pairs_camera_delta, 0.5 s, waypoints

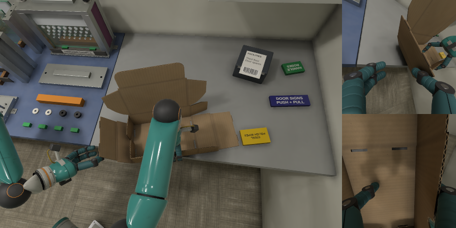R 12 108 727, 10 48 87, 13 86 -49, 84, tips 0 -51 145, 12 50 147, -12 49 147. L -246 131 680, 62 -28 74, 77 4 -63, 55, tips 0 36 145, 12 -36 146, -12 -36 146. Base. Camera 1505, -8 -42 -90

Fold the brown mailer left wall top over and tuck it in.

R: position x=+1 y=+10 z=+10 rotation rx=-2.6 ry=+0.3 rz=+0.3 grip=-2 thumb thumb_x=+0 thumb_y=+1 thumb_z=+1 index index_x=+0 index_y=-1 index_z=+1 middle middle_x=+0 middle_y=-2 middle_z=+0 | L: position x=+24 y=-40 z=-4 rotation rx=+2.9 ry=-2.2 rz=-1.7 grip=+1 thumb thumb_x=+0 thumb_y=+1 thumb_z=+0 index index_x=+0 index_y=+0 index_z=+1 middle middle_x=+0 middle_y=+0 middle_z=+0 | base forward=+0 left=+0 turn_left=+0.0
